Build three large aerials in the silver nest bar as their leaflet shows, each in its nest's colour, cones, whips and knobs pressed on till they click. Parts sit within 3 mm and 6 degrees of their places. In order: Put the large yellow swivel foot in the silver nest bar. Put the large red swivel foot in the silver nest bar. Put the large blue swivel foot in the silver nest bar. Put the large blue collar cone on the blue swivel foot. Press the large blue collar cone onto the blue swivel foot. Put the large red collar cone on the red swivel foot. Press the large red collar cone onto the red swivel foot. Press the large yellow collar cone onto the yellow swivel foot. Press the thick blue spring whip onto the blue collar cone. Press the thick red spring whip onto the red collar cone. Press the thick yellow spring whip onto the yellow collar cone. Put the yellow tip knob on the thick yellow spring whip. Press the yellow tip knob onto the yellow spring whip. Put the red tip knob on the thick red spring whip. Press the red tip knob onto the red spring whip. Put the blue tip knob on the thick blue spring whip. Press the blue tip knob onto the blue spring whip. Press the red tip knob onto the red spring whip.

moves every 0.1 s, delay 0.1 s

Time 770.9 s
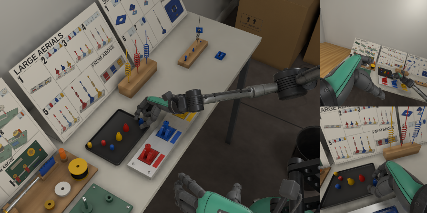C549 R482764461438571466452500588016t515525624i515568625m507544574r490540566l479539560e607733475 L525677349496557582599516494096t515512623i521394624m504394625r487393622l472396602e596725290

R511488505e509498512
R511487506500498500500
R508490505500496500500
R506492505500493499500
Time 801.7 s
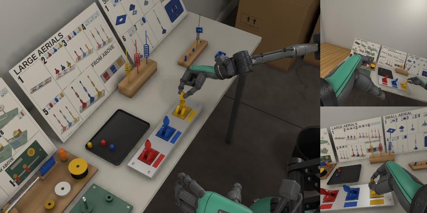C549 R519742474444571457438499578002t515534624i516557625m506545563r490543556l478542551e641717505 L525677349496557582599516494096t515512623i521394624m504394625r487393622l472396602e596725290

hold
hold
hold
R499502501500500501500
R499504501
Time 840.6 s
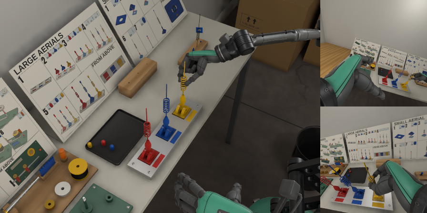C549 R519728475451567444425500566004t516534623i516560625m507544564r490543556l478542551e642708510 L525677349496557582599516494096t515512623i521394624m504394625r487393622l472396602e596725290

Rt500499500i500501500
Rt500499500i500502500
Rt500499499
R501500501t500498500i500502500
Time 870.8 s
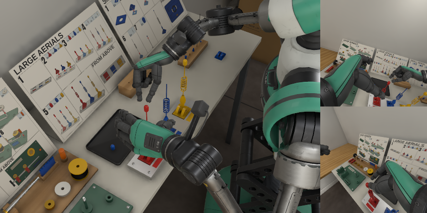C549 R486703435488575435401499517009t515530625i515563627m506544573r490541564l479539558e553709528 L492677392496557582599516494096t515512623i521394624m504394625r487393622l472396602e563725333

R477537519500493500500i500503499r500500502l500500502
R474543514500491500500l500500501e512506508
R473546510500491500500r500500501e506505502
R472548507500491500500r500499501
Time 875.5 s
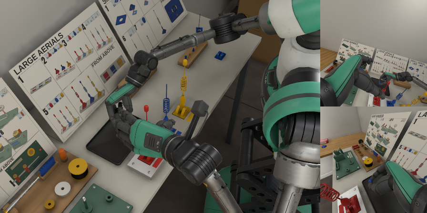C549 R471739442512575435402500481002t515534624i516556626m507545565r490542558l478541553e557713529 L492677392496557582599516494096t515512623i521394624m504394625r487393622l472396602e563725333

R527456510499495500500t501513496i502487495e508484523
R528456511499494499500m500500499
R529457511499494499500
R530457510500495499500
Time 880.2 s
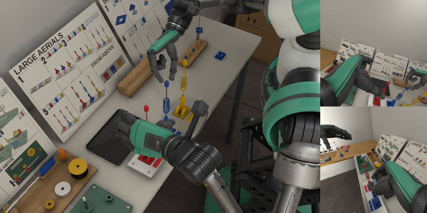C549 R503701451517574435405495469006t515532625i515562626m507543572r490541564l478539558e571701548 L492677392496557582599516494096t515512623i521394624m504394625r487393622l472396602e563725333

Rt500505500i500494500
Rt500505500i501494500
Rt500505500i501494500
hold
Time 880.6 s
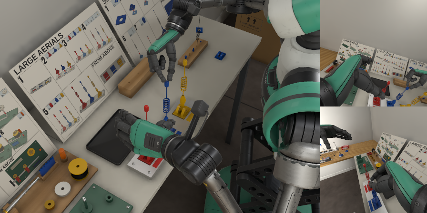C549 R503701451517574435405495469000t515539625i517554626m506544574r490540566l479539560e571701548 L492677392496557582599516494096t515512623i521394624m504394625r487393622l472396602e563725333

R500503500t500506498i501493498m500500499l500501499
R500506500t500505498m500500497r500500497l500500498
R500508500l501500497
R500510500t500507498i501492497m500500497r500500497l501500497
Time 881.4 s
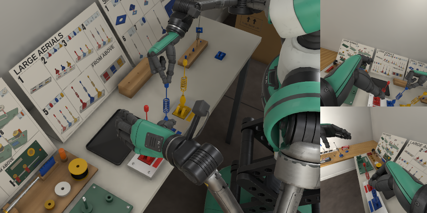C549 R503703451516573434405493469000t518541625i517551625m507544569r490540561l479539556e572702548 L492677392496557582599516494096t515512623i521394624m504394625r487393622l472396602e563725333

Rt497505499i500499500m500500499r500501500l500501500
Rm500500503r500501502l500500502
R500512500t498516495i503485494m500500502r500501502l500500501
R500504500t497509497i502489496m499500500r500501500
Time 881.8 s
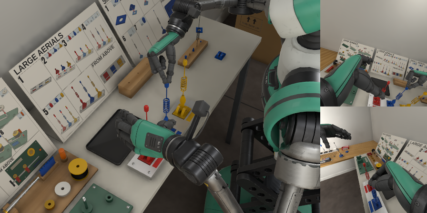C549 R503703451516573434405493469000t519542625i517552626m506544569r490541561l479540555e572702548 L492677392496557582599516494096t515512623i521394624m504394625r487393622l472396602e563725333

R499495500i499492497m500500499r500500499
R499489501i497491497e495492501
R498488504500501500500
R497498511500504499500t499501499i501498499m500500502r500500501l501500501
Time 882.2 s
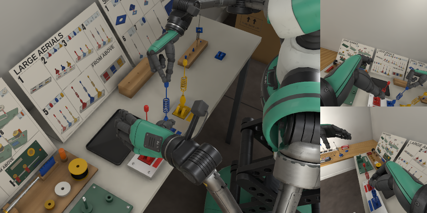C549 R503700452517574435405495469000t517542625i517552626m506544568r490541560l478540555e571700549 L491677392496557582599516494096t515512623i521394624m504394625r487393622l472396602e563725333

R496510518500506499500t499486500i499514501m500500504r500499503l501499502
R495520522499508499500t498477500i498523501m500500506r500498504l500499504
R495526524498511499500t499478500i498526500
R496532526498514498500i499515498m500500502r500500502l500500502
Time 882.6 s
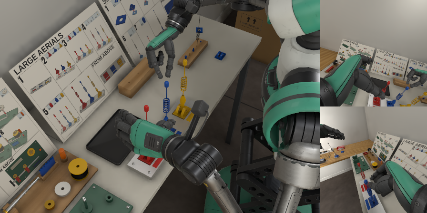C549 R501705460512573432402496479015t515526625i516567627m506544573r490540564l479539558e580700553 L492677392496557582599516494096t515512623i521394624m504394625r487393622l472396602e563725333

R497537528498516498500l500500501
R497541528497517498500i500500499r500501501
R498543527497517499500
R499542525498516499500
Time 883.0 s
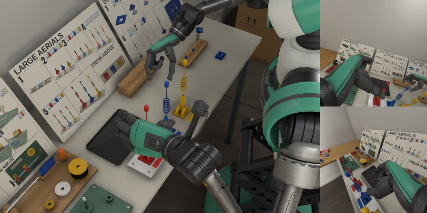C549 R498721471497570429400498502029t515517625i515577625m506544574r490540565l478539559e593700556 L492677392496557582599516494096t515512623i521394624m504394625r487393622l472396602e563725333

R499538522499514499500
R499530516499510499500
R499521510499506499500
R499511506
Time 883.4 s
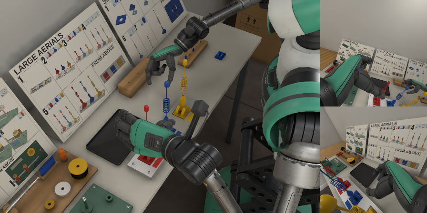C549 R497736479486568428402500519029t515517625i515577625m506544574r490540566l478539559e599701557 L492677392496557582599516494096t515512623i521394624m504394625r487393622l472396602e563725333

R499505503
hold
hold
hold
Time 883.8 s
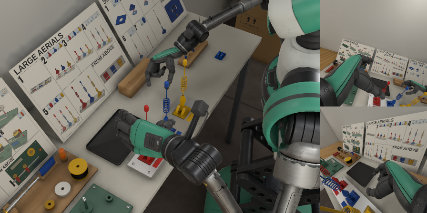C549 R497738480485568429402500521029t515517625i515577625m506544574r490540566l478539559e599701557 L492677392496557582599516494096t515512623i521394624m504394625r487393622l472396602e563725333

R499490507
R497480515
R495470523
R494465527
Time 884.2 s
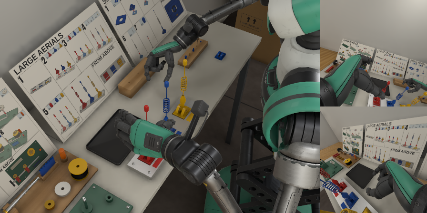C549 R496732484485568429402500521029t515517625i515576625m506544574r490540566l478539559e600698558 L492677392496557582599516494096t515512623i521394624m504394625r487393622l472396602e563725333

R493462529
R493463528
R495469523
R497478517
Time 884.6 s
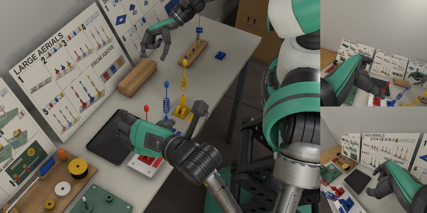C549 R493716497485568429402500521029t515517625i515577625m506544574r490540566l478539559e602686561 L492677392496557582599516494096t515512623i521394624m504394625r487393622l472396602e563725333

R498489509
R499496503
hold
hold
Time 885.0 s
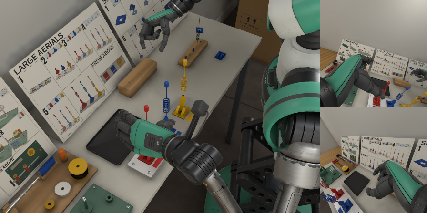C549 R493712499485568429402500520029t515517625i515577625m506544574r490540566l478539559e603685561 L492677392496557582599516494096t515512623i521394624m504394625r487393622l472396602e563725333

R497495490501500500500t500504500i500498501
R494488479502499500500t500506500i500496501
R491481466503498500500i500495500e471517494
R489476458504497500500t500505500i500493500
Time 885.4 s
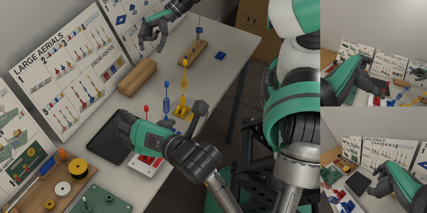C549 R491709494486570430402500520023t515521625i515574626m506544574r490540566l478539559e599688561 L492677392496557582599516494096t515512623i521394624m504394625r487393622l472396602e563725333

R488473454504496499500t500505500i500493500
R488473452504496499500t500505500i500494500
R490476451504497500500t500505500i500493500
R492480450504497500500t499505500i500493500
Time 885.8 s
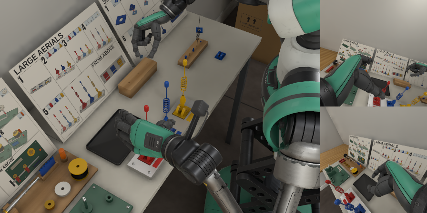C549 R486698472491574433401500514013t515527625i515565626m506544574r490540566l478539559e575697552 L492677392496557582599516494096t515512623i521394624m504394625r487393622l472396602e563725333

R496487451t499505500i500493500
R500493452501499500500t500505500i501493500
R503498454t500506500i501493500e471501478
R504501454t500506500i501493500
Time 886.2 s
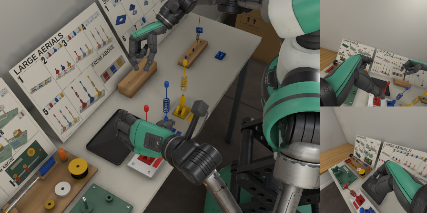C549 R486694451492576435401500512002t515533625i516557626m506544574r490540566l478539559e559698542 L492677392496557582599516494096t515512623i521394624m504394625r487393622l472396602e563725333

R505503457t500506500i501494499
R505504461t500506500
R505506468t500506499
R505508474t500505499i500499500
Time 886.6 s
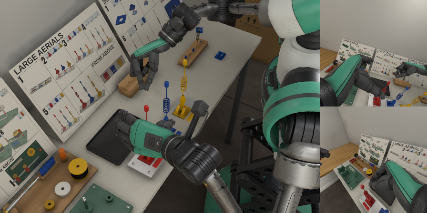C549 R487696435492576435401500512000t515538625i517550625m506544574r490540566l478539559e550699532 L492677392496557582599516494096t515512623i521394624m504394625r487393622l472396602e563725333

R505509479t500504499
R505508482t500506498i500497499
R503505489t501507498i501495498m500500498r500500498l501501498
Rm500500497r500500497
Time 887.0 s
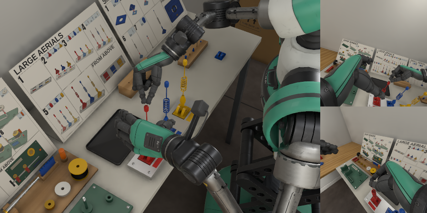C549 R489699427492576435401500512000t515540625i517551626m506544574r490540565l479539559e548701527 L492677392496557582599516494096t515512623i521394624m504394625r487393622l472396602e563725333

Rm500500497l501500497
Rm500500497r500500497l500500498
R500500500m500500497r499501498
R500504501t500505498l500501499
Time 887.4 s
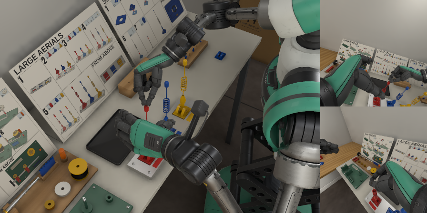C549 R489700428492576435401500512000t515541625i517552626m506544570r490541561l479539556e548702527 L492677392496557582599516494096t515512623i521394624m504394625r487393622l472396602e563725333

R499508501t500504498
R500509501
R500508501i501495499
R500508501e502500503
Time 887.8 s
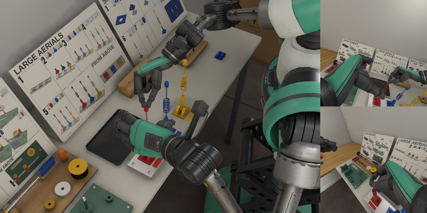C549 R489702428492575435401500512000t515541624i517552625m506544568r490541561l479540555e549703527 L492677392496557582599516494096t515512623i521394624m504394625r487393622l472396602e563725333

R500511500t500507498i501490496
R500513500i501489496
R499515500t499508498
R499515500
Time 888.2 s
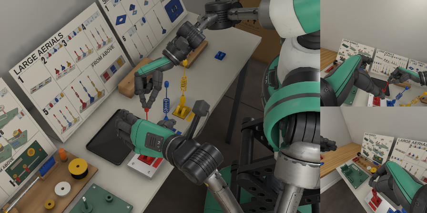C549 R489703428491575434401498512000t517540624i518551626m506544568r490541561l479540555e549703528 L492677392496557582599516494096t515512623i521394624m504394625r487393622l472396602e563725333

hold
hold
R499505499
R499496500
R497489504
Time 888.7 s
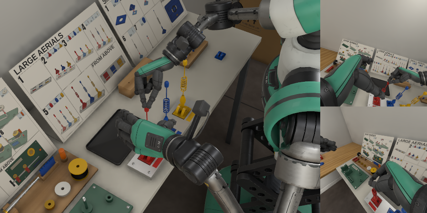C549 R489702428492575434401499512000t517540625i518551626m506544568r490541561l479540555e549703528 L492677392496557582599516494096t515512623i521394624m504394625r487393622l472396602e563725333

R496484510
R495482522t501510497i501492497
R493484533r500500499l500500499
R492489544t500502499i499500500m500500501r500500501l500500501
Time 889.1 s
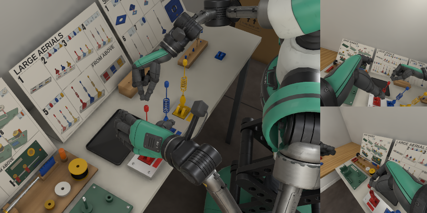C549 R488697432492576435401500512000t515540625i517550625m506544568r490541561l479540555e549700530 L492677392496557582599516494096t515512623i521394624m504394625r487393622l472396602e563725333

R493494551t500485500i498516501m500500504r500500502l500500502e526492531
R494496554t500475500i498526501m500500505r500501504l500500503
R496498554t500476500i499526499m500500504r500500502
R499502554r500500502
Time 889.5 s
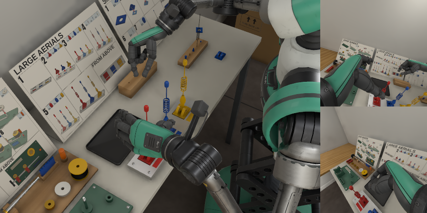C549 R484694456492576435401500512018t515524625i515569627m506544573r490541564l478540558e562697545 L492677392496557582599516494096t515512623i521394624m504394625r487393622l472396602e563725333

R503506554i500506499m500500501l500499501
R508510553
R511513551r500499501
R512514548l501500501
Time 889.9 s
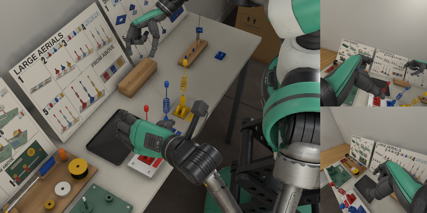C549 R486697478492576435401500512032t515514624i515580625m506544574r490541565l478539559e580694555 L492677392496557582599516494096t515512623i521394624m504394625r487393622l472396602e563725333

R512514543r500499501
R510511534
R507507524
R503503513
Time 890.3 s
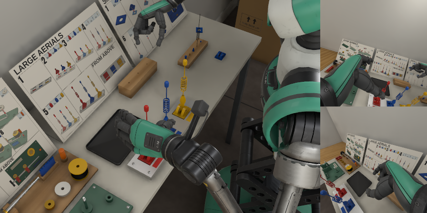C549 R491702495492576435401499512033t515514624i515580625m506544574r490540566l479539560e593690560 L492677392496557582599516494096t515512623i521394624m504394625r487393622l472396602e563725333

hold
hold
hold
hold
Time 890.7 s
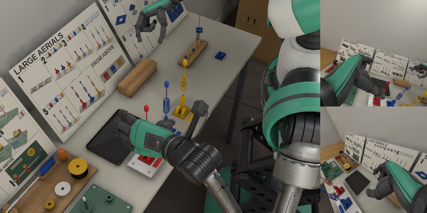C549 R491702497492576435401500512033t515514624i515580625m506544574r490540566l479539560e594689560 L492677392496557582599516494096t515512623i521394624m504394625r487393622l472396602e563725333

R500500500
hold
hold
hold
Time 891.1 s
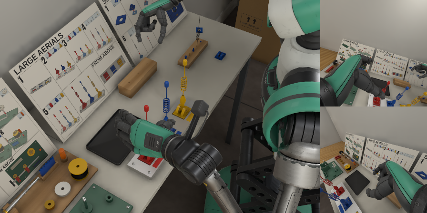C549 R491702497492576435401500512033t515514624i515580625m506544574r490540566l479539560e594689560 L492677392496557582599516494096t515512623i521394624m504394625r487393622l472396602e563725333

hold
hold
hold
hold
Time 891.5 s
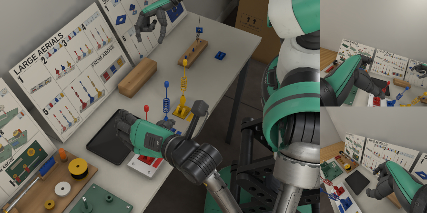C549 R491702497492576435401500512033t515514624i515580625m506544574r490540566l479539560e594689560 L492677392496557582599516494096t515512623i521394624m504394625r487393622l472396602e563725333

done
